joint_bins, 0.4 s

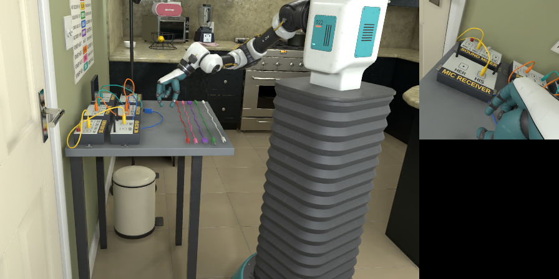R joints -16 57 122 24 -63 68, 417 -406 964, 13 16 -98, 86 -51 3, 11, tips 15 29 124, 15 65 125, 7 44 74, -10 40 66, -22 39 60. Torso joints 415. Base. Camera 1091 826 1338, -55 -76 -34, -82 57 6

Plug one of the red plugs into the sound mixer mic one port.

94 123 135 115 191 167 29 128 128 128 128 128 128 128 128 128 128 128 128 128 128 128 128 128 128 128
